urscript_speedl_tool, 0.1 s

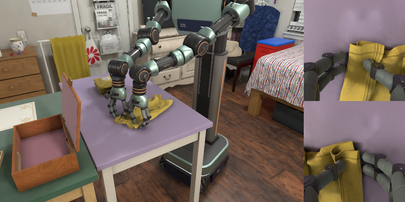R -178 543 905, -7 99 -12, -81 1 58, 27, tips 0 -23 145, 12 21 146, -12 21 146. L -78 544 834, -7 100 -6, -82 -3 58, 28, tips 0 23 145, 12 -22 147, -12 -22 147. Base. Camera 563, -1 46 89, 100 3 0

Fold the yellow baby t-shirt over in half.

speedl(in_tool([0.002, -0.006, -0.001, 0.00, 0.00, 0.00]), a=5) # right
rq_move(212) # right
set_thumb([0.000, 0.031, -0.011]) # right
set_index([0.000, -0.023, -0.011]) # right
set_middle([0.000, -0.023, -0.011]) # right
speedl(in_tool([0.002, 0.006, 0.004, 0.07, 0.00, 0.01]), a=5) # left
rq_move(212) # left
set_thumb([0.000, -0.033, -0.011]) # left
set_index([0.000, 0.023, -0.011]) # left
set_middle([0.000, 0.023, -0.011]) # left
set_base([0.000, 0.000, 0.00])
